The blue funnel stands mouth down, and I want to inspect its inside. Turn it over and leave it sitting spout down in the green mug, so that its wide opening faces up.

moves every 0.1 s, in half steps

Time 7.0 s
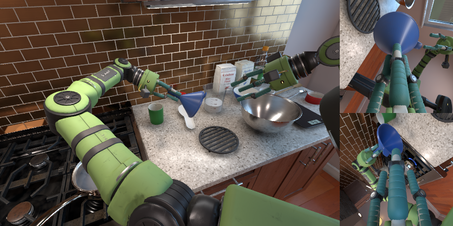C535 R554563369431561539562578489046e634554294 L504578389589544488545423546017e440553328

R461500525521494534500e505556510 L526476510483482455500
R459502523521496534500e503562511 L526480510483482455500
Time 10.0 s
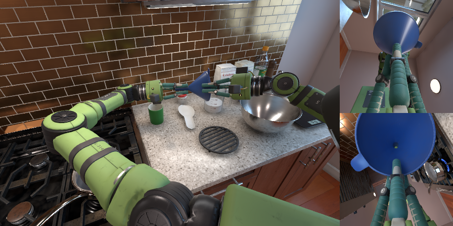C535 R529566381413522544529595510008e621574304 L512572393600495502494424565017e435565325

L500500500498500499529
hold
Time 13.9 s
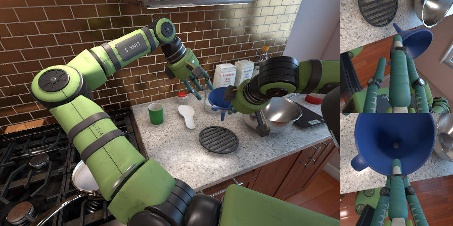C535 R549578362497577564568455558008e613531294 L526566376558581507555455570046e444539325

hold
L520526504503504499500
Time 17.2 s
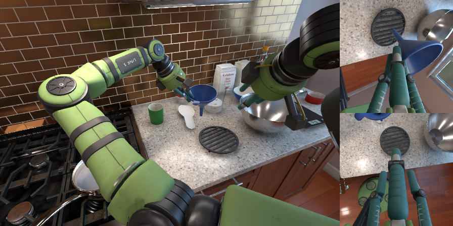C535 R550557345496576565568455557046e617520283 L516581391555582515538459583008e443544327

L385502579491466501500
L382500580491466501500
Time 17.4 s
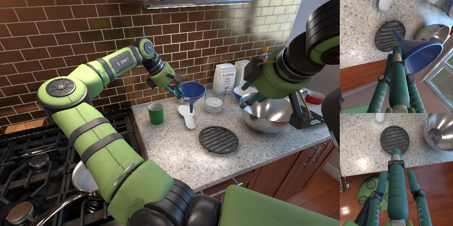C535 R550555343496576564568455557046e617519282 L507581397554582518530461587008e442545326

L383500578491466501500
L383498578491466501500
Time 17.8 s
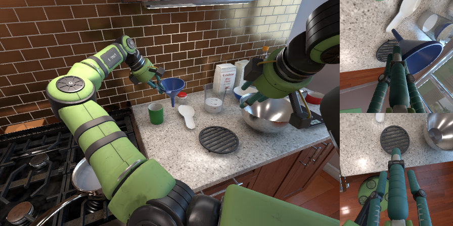C535 R550555343496577564568455558046e617519282 L485581411549584524510467594008e445545329

L390502570491458501500
L403508562489456503500
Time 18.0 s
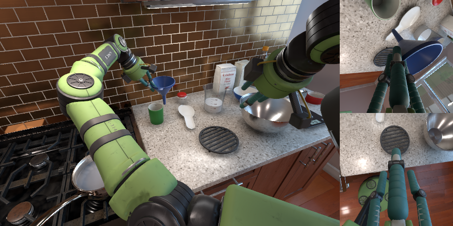C535 R550555343496577564568455558046e617519282 L477581416547584527502469595008e448544332

L425512545489456503500
L454516527491462501500
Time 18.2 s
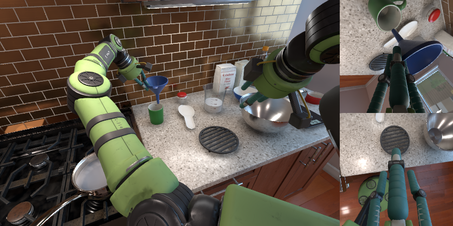C535 R550555343497577564568455558046e617519282 L469582421542586530488473596008e451545335

R500500500 L477514512493472502500
L491510503497484501500
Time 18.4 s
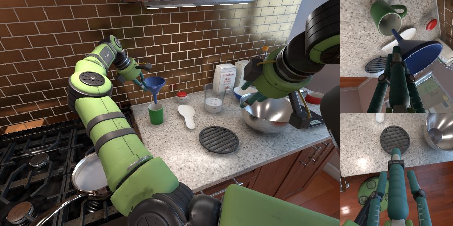C535 R550555343496577564568455558046e617519282 L467584422539587531480475595008e451545335

hold
hold
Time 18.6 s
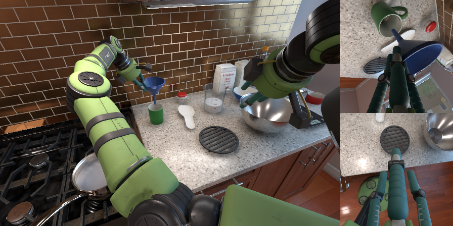C535 R550555343496577564568455558046e617519282 L467584422538587532479475594008e451545334

hold
L502530501e486518498
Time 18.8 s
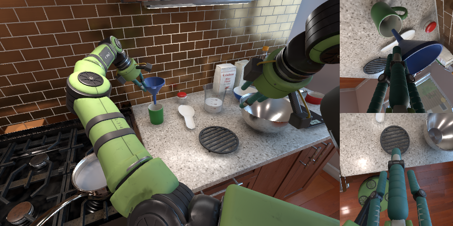C535 R550555343496577564568455558046e617519282 L467584422538587532479475594008e451545334

L502564501
L500600500497500501500
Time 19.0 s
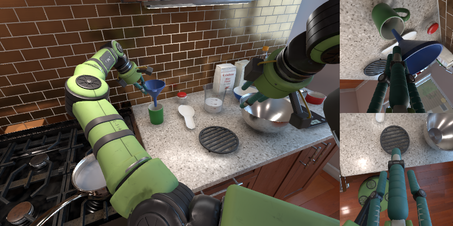C535 R550555343496577564568455558046e617519282 L468590422538587532479475594008e449547334

L498614499
L498606499
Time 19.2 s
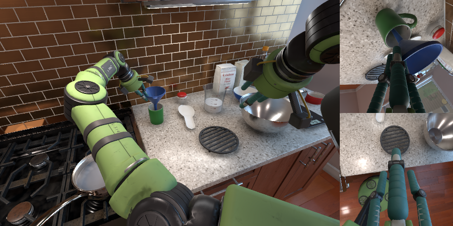C535 R550555343496577564568455558046e617519282 L467599422538587531479476595008e447550334

L500588500
L501560498
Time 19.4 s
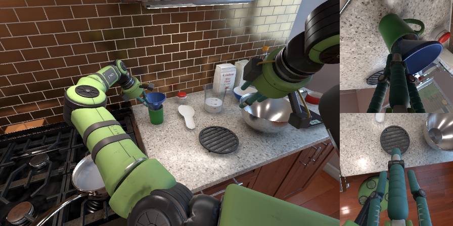C535 R550555343496577564568455558046e617519282 L467606422538587531479476595008e446553334

L501536498
L500518500
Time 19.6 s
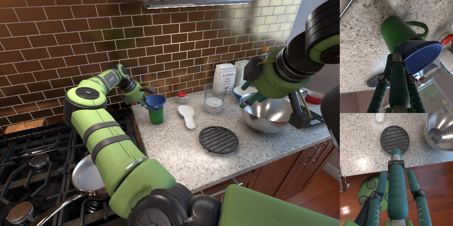C535 R550555343496577564568455558046e617519282 L467609422538587531479475595008e446554334

L500508500
hold
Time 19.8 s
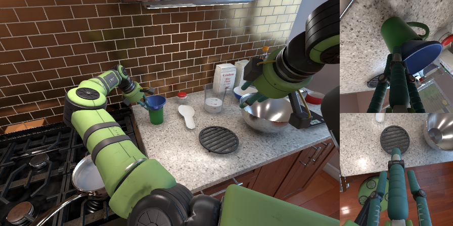C535 R550555343496577564568455558046e617519282 L467610422538587531479475595008e446554334

hold
hold
L500500500500500500538
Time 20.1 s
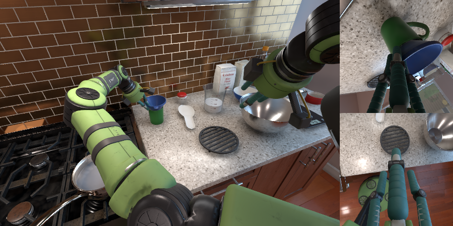C535 R550555343496577564568455558046e617519282 L467610422538587531479475595008e446554334

hold
hold
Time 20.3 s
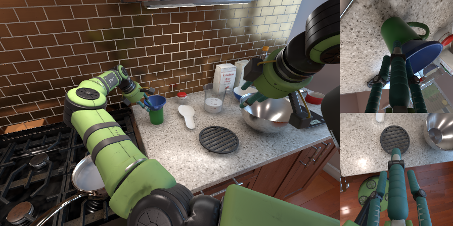C535 R550555343496577564568455558046e617519282 L467610422538587531479475595039e446554334

hold
hold
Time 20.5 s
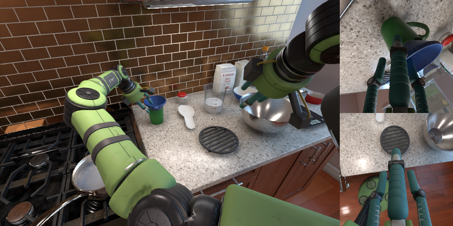C535 R550555343496577564568455558046e617519282 L467610422538587531479475595046e446554334

hold
L497494497
L488466490
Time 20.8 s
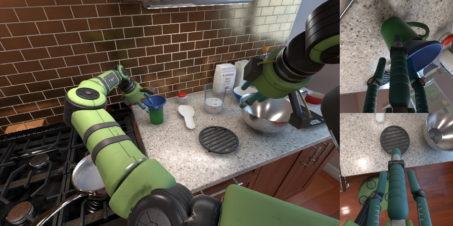C535 R550555343496577564568455558046e617519282 L467610421538587531479475595046e446554334

L477430480
L468392475
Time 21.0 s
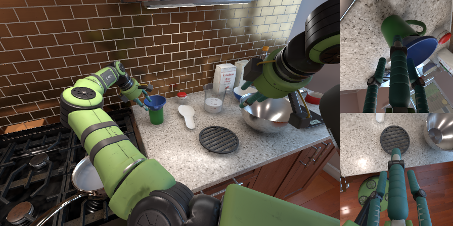C535 R550555343496577564568455558046e617519282 L465604420538587531479475595046e444553333

L467372473
L472370474
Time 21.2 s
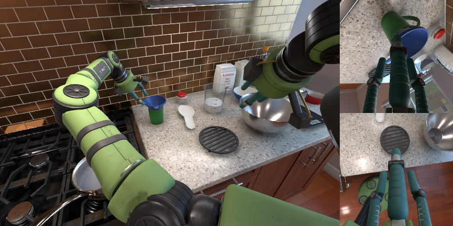C535 R550555343496577564568455558046e617519282 L462593418538587532479475594046e443550331

L479380481
L487418488
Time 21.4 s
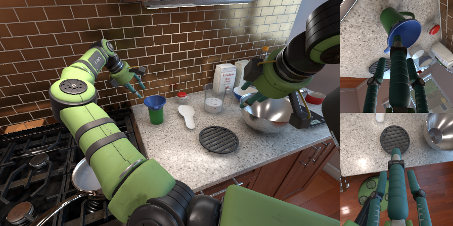C535 R550555343496577564568455558046e617519282 L461583416538587531479475594046e444547330

L495454494
hold
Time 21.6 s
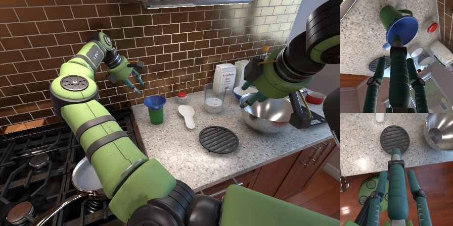C535 R550555343496577564568455558046e617519282 L460580416538587531479475595046e445545330

L500496500
hold
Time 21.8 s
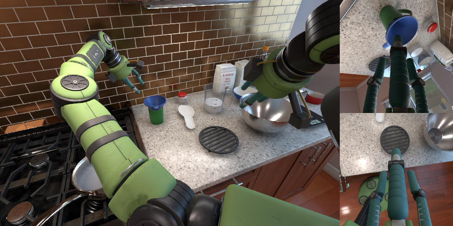C535 R550555343496577564568455558046e617519282 L460580416538587531479475595046e446544330

hold
hold
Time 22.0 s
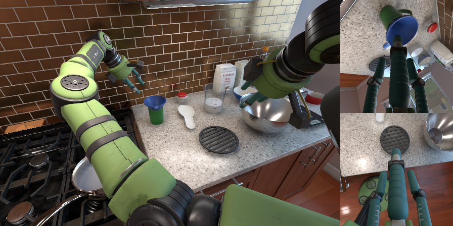C535 R550555343496577564568455558046e617519282 L460580416538587531479475595046e446544330

hold
hold
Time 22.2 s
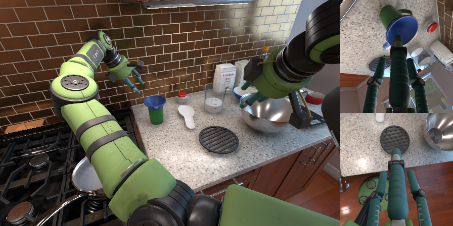C535 R550555343496577564568455558046e617519282 L460580416538587531479475595046e446544330

hold
hold
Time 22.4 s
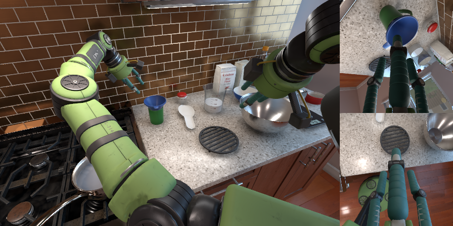C535 R550555343496577564568455558046e617519282 L460580416538587531479475595046e446544330

done
